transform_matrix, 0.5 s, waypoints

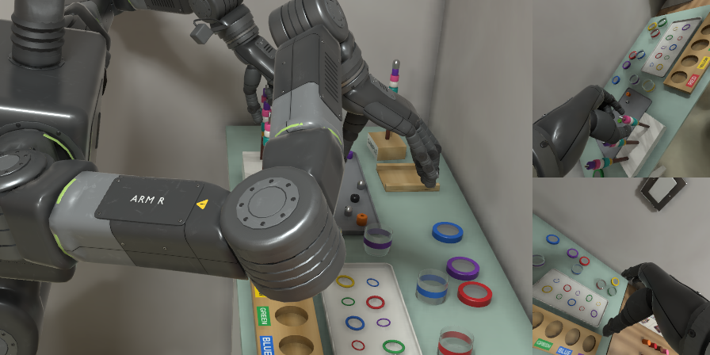R 471 -98 1055, 0 0 -100, 100 0 0, 96, tips 15 -12 123, 21 106 124, 4 106 125, -13 107 122, -28 104 102. L 366 290 943, 2 3 -100, -90 43 0, 12, tips 15 -28 125, 15 -66 126, 7 -43 74, -10 -41 65, -21 -39 59. Base. Camera 235 -1071 1584, 8 87 -48, 100 -7 4
right matrix: 0.001 1.000 -0.002 0.471 1.000 -0.001 -0.002 -0.098 -0.002 -0.002 -1.000 1.055; gripper: 0.096; thumb: 0.015 -0.012 0.123; index: 0.021 0.106 0.124; middle: 0.004 0.106 0.125; ring: -0.013 0.107 0.122; little: -0.028 0.104 0.102
left matrix: -0.426 -0.905 0.016 0.366 -0.904 0.426 0.034 0.290 -0.037 0.000 -0.999 0.943; gripper: 0.012; thumb: 0.015 -0.028 0.125; index: 0.015 -0.066 0.126; middle: 0.007 -0.043 0.074; ring: -0.010 -0.041 0.065; little: -0.021 -0.039 0.059
base: 0.000 0.000 0.000

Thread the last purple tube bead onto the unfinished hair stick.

left matrix: -0.406 -0.914 0.026 0.404 -0.911 0.407 0.065 0.333 -0.070 0.003 -0.998 0.961; gripper: 0.009; thumb: 0.015 -0.030 0.125; index: 0.015 -0.064 0.126; ring: -0.010 -0.040 0.066
